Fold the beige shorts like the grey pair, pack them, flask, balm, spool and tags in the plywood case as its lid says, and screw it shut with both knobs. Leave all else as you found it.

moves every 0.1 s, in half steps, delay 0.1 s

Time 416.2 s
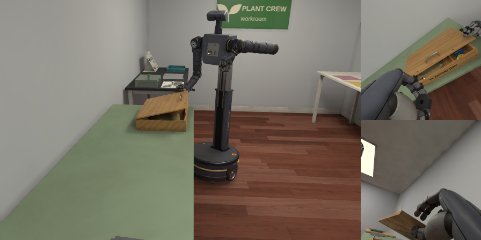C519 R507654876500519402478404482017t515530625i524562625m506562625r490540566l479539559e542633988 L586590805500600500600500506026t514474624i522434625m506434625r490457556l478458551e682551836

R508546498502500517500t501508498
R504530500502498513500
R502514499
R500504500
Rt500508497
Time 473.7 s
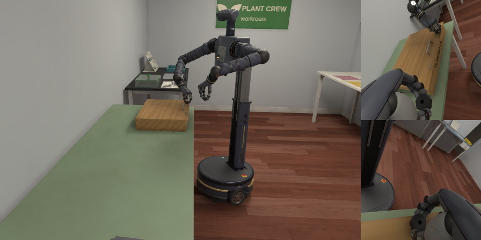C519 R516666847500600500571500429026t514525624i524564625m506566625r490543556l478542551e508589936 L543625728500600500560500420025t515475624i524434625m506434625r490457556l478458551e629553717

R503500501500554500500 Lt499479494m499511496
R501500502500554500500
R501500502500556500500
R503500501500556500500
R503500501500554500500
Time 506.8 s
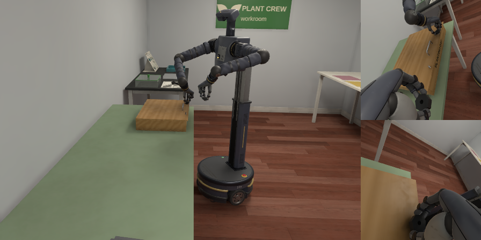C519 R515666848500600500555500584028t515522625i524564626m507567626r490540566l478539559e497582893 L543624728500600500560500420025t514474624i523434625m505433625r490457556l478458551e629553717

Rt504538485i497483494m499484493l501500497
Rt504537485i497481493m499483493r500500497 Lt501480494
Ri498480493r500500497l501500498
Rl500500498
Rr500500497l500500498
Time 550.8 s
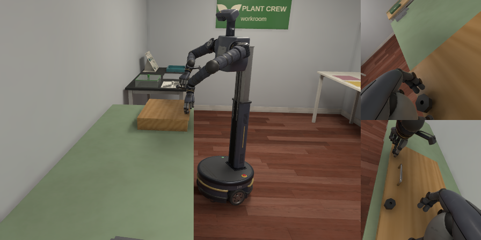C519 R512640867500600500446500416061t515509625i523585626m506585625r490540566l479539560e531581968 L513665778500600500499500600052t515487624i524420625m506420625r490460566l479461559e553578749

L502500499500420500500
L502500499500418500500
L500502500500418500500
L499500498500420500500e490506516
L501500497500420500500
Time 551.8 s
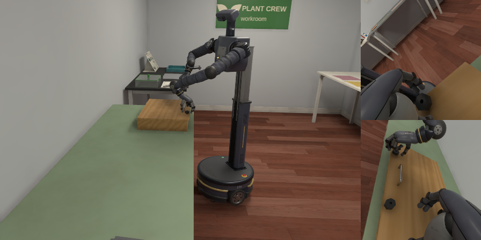C519 R512640867500600500446500416061t515509625i523585626m506585625r490540566l479539560e531581968 L514665778500600500400500503052t515487624i524420625m506420625r490460566l479461559e554588754

L502500499501420502500
L502500499501418502500
L502500499500418500500
L502500499500418500500
L500500500500420500500
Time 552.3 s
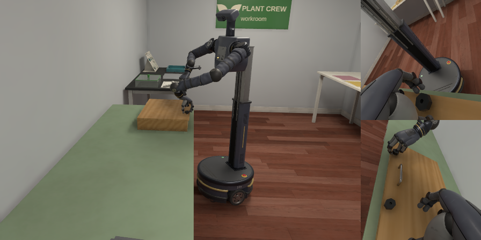C519 R512640867500600500446500416061t515509625i523585626m506585625r490540566l479539560e531581968 L514666778500600500426500433052t515487624i524420625m506420625r490460566l479461559e564591745

L500500500500420500500
L501500502500418500500
L503500501501418502500
L503500501501418502500
L502500499500418500500
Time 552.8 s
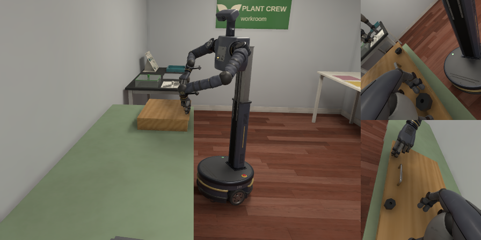C519 R512640867500600500446500416061t515509625i523585626m506585625r490540566l479539560e531581968 L514666778500600500492500400052t515487624i524420625m506420625r490460566l479461559e582593734

L500500500500422500500e565502474
L501500502500436500500
L501500502501454502500
L500500500501474502500
hold
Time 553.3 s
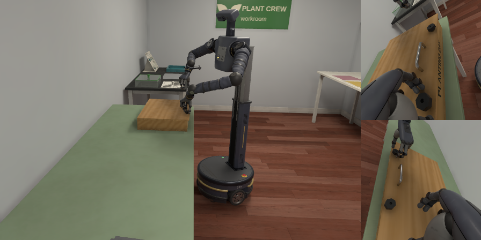C519 R512640867500600500446500416061t515509625i523585626m506585625r490540566l479539560e531581968 L514665778500600500548500412052t515487624i524420625m506420625r490460566l479461559e593593729

hold
Lt500495500i500504500m500504500
Lt500488500i500512500m500512500
L501500502t500488500i500512500m500512500
Lt500489500i500512500m500512500
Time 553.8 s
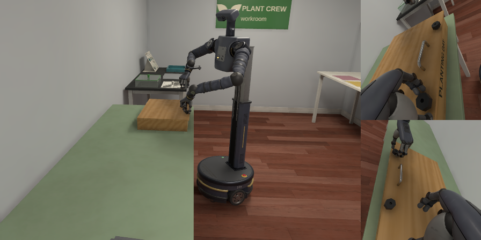C519 R512640867500600500446500416061t515509625i523585626m506585625r490540566l479539560e531581968 L514665778500600500550501413033t515478624i524430625m506429626r490460566l479461559e593593729

Lt500490500i500505500m500506500
Lt500499499i500501499m500502499
Lt501491497i499504498m500505497r500499498l500500498
Lt502483495i498508498m499509496r500500497
Lt502481494i498510498m499510496l501500497
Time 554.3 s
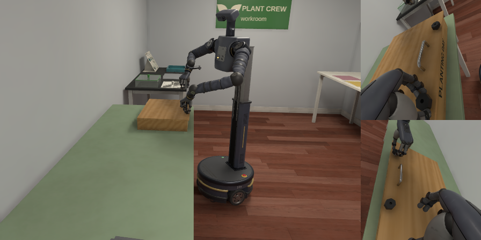C519 R512640867500600500446500416061t515509625i523585626m506585625r490540566l479539560e531581968 L514666779500600500549501413027t515474624i524433625m506432625r490460564l479461558e593593729

Lt502480494i499511497m499511496r500500497
Li499511497m500511496r500500497l501499498
Lr500500497l500500498
Lr500500497l500500498
L500498500499502498500
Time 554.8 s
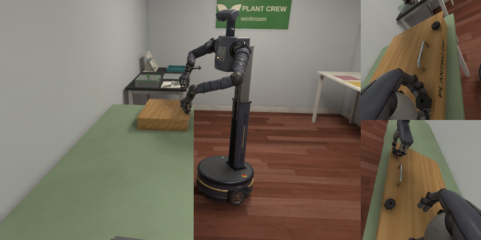C519 R512640867500600500446500416061t515509625i523585626m506585625r490540566l479539560e531581968 L514666779500600501549501413026t515474624i524433625m506433625r490460560l479460555e593593729

L500500500499512498500r500499497l500499498
L500500500500524500500
L502498499500538500500
L502500499500550500500r499499498l500499498
L502500499500556500500
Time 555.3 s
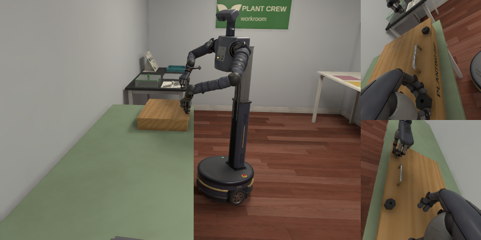C519 R512640867500600500446500416061t515509625i523585626m506585625r490540566l479539560e531581968 L514666778500600500524500403025t516474624i524433625m506433625r490459557l479459552e588593732

L502498499500556500500
L502498499500556500500t500481494r500498499
L502500499500556500500
L500498500500556500500
L500498500500556500500
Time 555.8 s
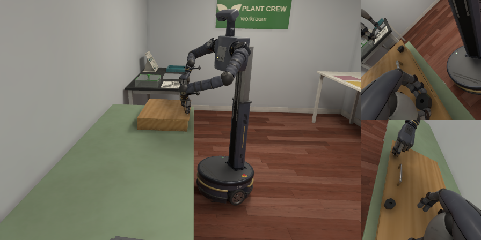C519 R512640867500600500446500416061t515509625i523585626m506585625r490540566l479539560e531581968 L514666778500600501473500404026t516474624i524433625m506433625r490457556l478458551e576593738

L499498498498556501500
L501498497498556501500
L501498497500554500500
L501498497499554498500
L499498498497556499500
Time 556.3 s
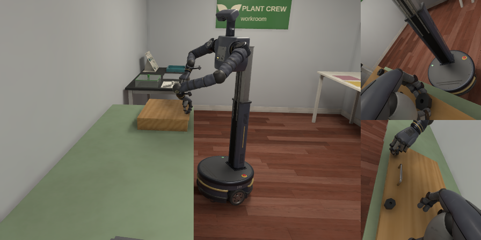C519 R512640867500600500446500416061t515509625i523585626m506585625r490540566l479539560e531581968 L514666778500600501429500430025t515474624i524433625m506433625r490457556l478458551e564592746

L499498498498556501500
L501498497500556500500
L501498497500556500500
L499498498500556500500
L499498498500554500500
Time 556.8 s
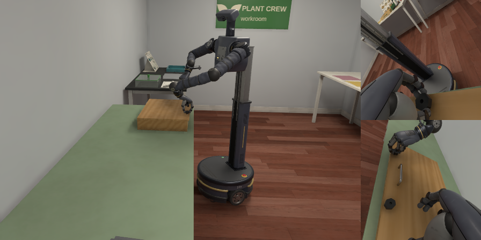C519 R512640867500600500446500416061t515509625i523585626m506585625r490540566l479539560e531581968 L514666778500600500403500475025t515474624i524434625m506433625r490457556l478458551e556589752

L499498498500554500500
L499498498498556501500
L499498498498556501500
L499498498500556500500
L499498498500556500500
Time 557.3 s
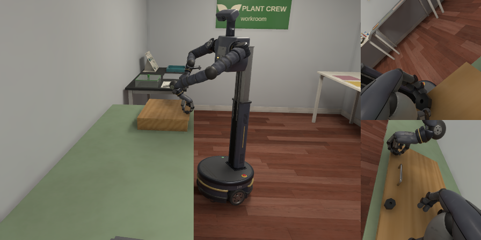C519 R512640867500600500446500416061t515509625i523585626m506585625r490540566l479539560e531581968 L514666778500600500404500526025t515474624i524434625m506433625r490457556l478458551e553587756

L499498498501556502500
L499498498501554502500
L499498498500554500500
L499498498500556500500
L499498498501556502500
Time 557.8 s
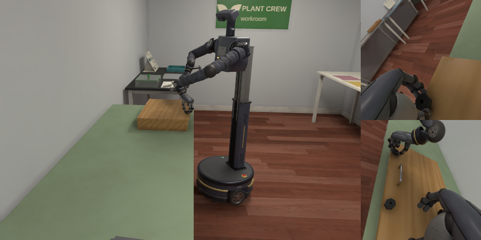C519 R512640867500600500446500416061t515509625i523585626m506585625r490540566l479539560e531581968 L514666778501600500429500571025t515474624i524434625m506433625r490457556l478458551e551583755

L499498498501556502500
L499498498498556501500
L499498498498556501500
L499498498501554502500
L499498498503554501500
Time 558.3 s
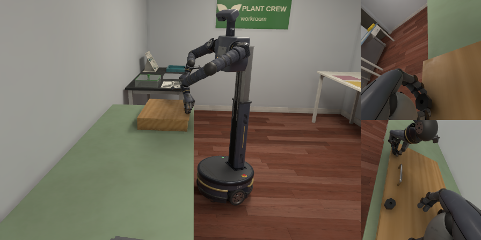C519 R512640867500600500446500416061t515509625i523585626m506585625r490540566l479539560e531581968 L514666778500600499474501596026t515475624i524435625m506434625r490457556l478458551e552579751

L499498498500556500500
L499498498500556500500
L499498498501556502500
L499498498501556502500
L500498500503556501500
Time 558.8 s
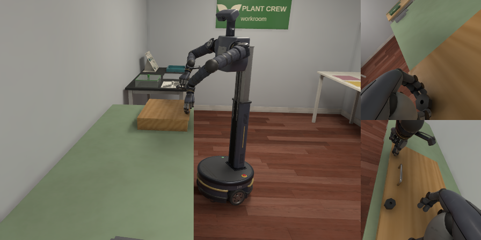C519 R512640867500600500446500416061t515509625i523585626m506585625r490540566l479539560e531581968 L514666778500600499525501597026t515475624i524435625m506434625r490457556l478458551e553573747

L499498498502556499500
L497500499500556500500
L500498500501554502500
L500498500503554501500t500479494i499508498m500508497
L500498500503544501500
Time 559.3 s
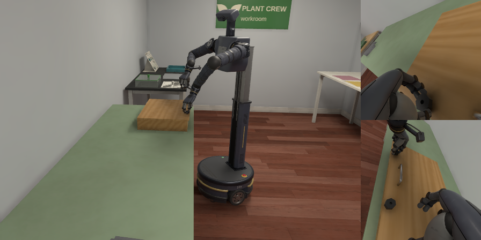C519 R512640867500600500446500416061t515509625i523585626m506585625r490540566l479539560e531581968 L514666779500600499570500572026t515476624i524435625m506435625r490457556l478458551e557567741

L500498500501532502500e518492482
L500498500500518500500
hold
hold
L499498498503498501500t499483496i499506498m500506498
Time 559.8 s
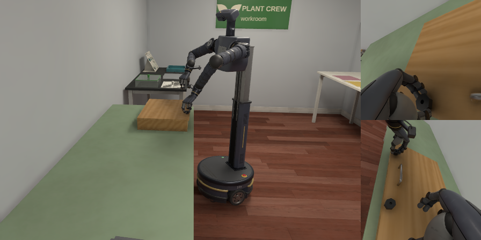C519 R512640867500600500446500416061t515509625i523585626m506585625r490540566l479539560e531581968 L514666779500600499580501560026t515476624i524435625m506435625r490457556l478458551e559565738

Lt500494499i500502499m500502499
Lt500501500i500499500m500499500
L500500500t500502500i500498500m500498500
Lt500503500i500496500m500496500
Lt500503500i500495500m500495500
Lt500510500i500487500m500487500r500502504l500500503
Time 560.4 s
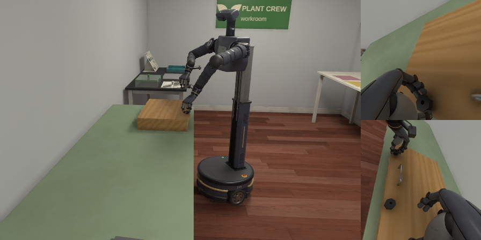C519 R512640867500600500446500416061t515509625i523585626m506585625r490540566l479539560e531581968 L513666778500600499580501560032t516479624i524432625m506432625r490457556l478458551e559565738

Lr500501504l500501503
Lt499505500r500502507l501502506
Lr500500504l500501504
L500500500500498500500r500500504l500500503
L500500500500484500500r500500502l500500502
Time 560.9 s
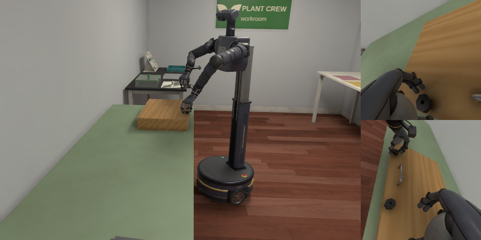C519 R512640867500600500446500416061t515509625i523585626m506585625r490540566l479539560e531581968 L513666779500600500579500561052t515487624i524420625m506420625r490459563l478460557e559565738

L500498500500466500500r500500502
L500498500500444500500
L500500500500426500500r500501501l500500501
L499500503500420500500r500501501
L500500500500420500500
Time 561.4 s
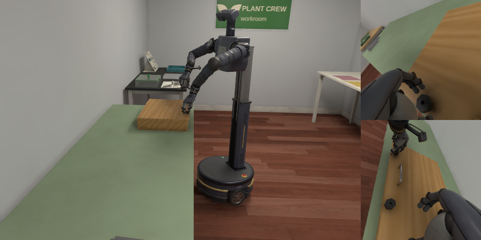C519 R512640867500600500446500416061t515509625i523585626m506585625r490540566l479539560e531581968 L513666778500600500543500590052t515487624i524420625m506420625r490459565l478460559e555573744

L500500500500418500500r500500501l501501501
L502500499500418500500
L500500500500420500500
L500500500499420498500
L500500500499420498500
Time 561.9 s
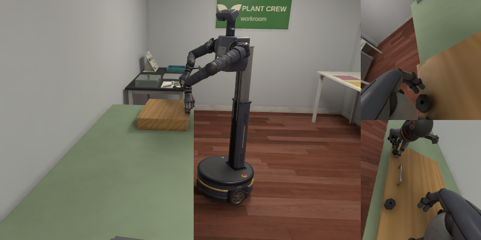C519 R512640867500600500446500416061t515509625i523585626m506585625r490540566l479539560e531581968 L513666778499600500469500595052t515487624i524420625m506420625r490460566l479461560e553581752

L502500499500420500500
L501500497501420502500e493506513
L499500498500420500500
L500500500500420500500
L502500499500420500500
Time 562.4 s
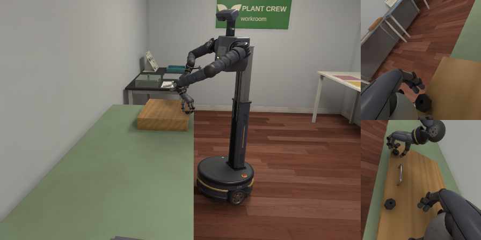C519 R512640867500600500446500416061t515509625i523585626m506585625r490540566l479539560e531581968 L513666778500600500412500548052t515487624i524420625m506420625r490460566l479461560e552585756

L502500499500420500500
L502500499501418502500
L502502499501418502500
L501500497500420500500
L502500499500420500500
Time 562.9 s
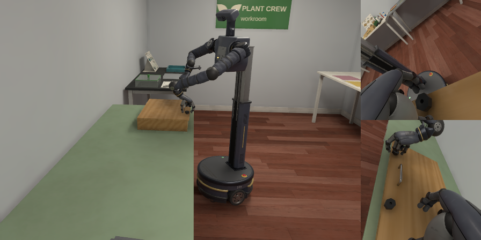C519 R512640867500600500446500416061t515509625i523585626m506585625r490540566l479539560e531581968 L514666778500600500403500474052t515487624i524420625m506420625r490460566l479461560e557589752

L500500500500420500500
L503500501500420500500
L502500499500420500500
L502500499500418500500
L500500500501418502500
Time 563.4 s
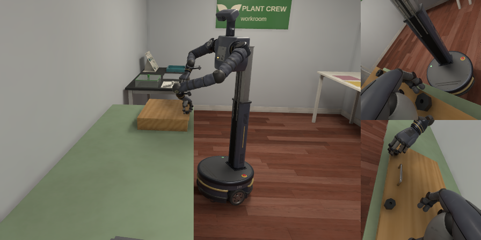C519 R512640867500600500446500416061t515509625i523585626m506585625r490540566l479539560e531581968 L514666778500600500447500415052t515487624i524420625m506420625r490460566l479461560e570592741

L500500500501420502500
L503500501500420500500
L503500501500418500500
L501500502500420500500
L501498502500436500500
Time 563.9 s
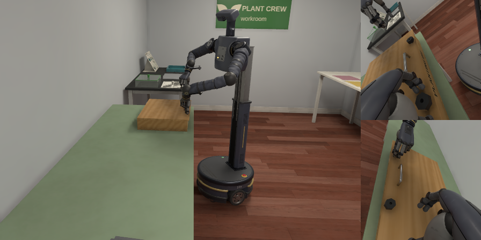C519 R512640867500600500446500416061t515509625i523585626m506585625r490540566l479539560e531581968 L514666778500600500520500402052t515487624i524420625m506420625r490460566l479461560e588593731

L501500502501454502500
L500500500501476502500
L498500501500492500500
hold
Lt500496500i499504500m500504500
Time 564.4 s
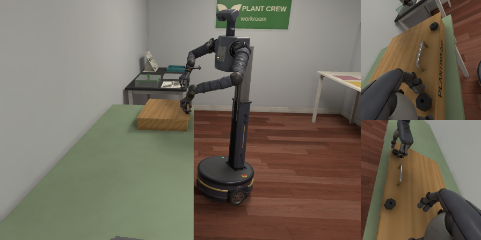C519 R512640867500600500446500416061t515509625i523585626m506585625r490540566l479539560e531581968 L514666779500600500547500412052t515487624i524420625m506420625r490460566l479461560e592592729

Lt500488500i499512500m500512500
L502500499t500488500
Lt500489500i500511500m500512500
Lt500490500m500505500
Lt500501500i500499500m501500500
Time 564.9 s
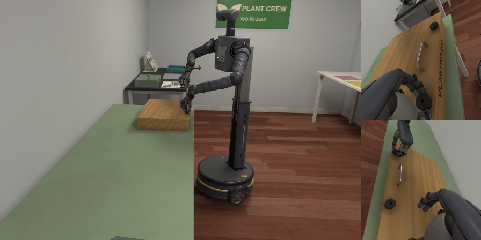C519 R512640867500600500446500416061t515509625i523585626m506585625r490540566l479539560e531581968 L514666778500600500547500412029t515475625i524431625m506432626r490460566l479461560e592592729

Lt501494498i499502499m500503498r500500499l500500499
Lt502486495i499506498m500507497r500500497l500500497
Lt502480494i499510497m499510496l501500497
Lr500500497
Lt502481495i499511498m500511497r500500497l501499497
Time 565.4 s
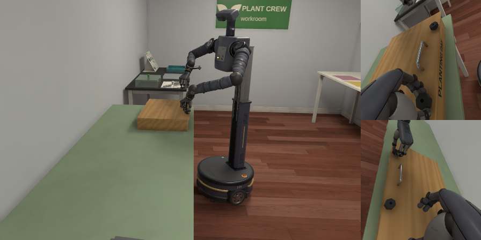C519 R512640867500600500446500416061t515509625i523585626m506585625r490540566l479539560e531581968 L514666778500600500547500412026t515473624i524432625m506432625r490460563l479461557e593592729

hold
Lr500500497
L500500500500502500500r500500497l500500498
L500500500500512500500
L502500499500524500500i498509497r500499497l500500498
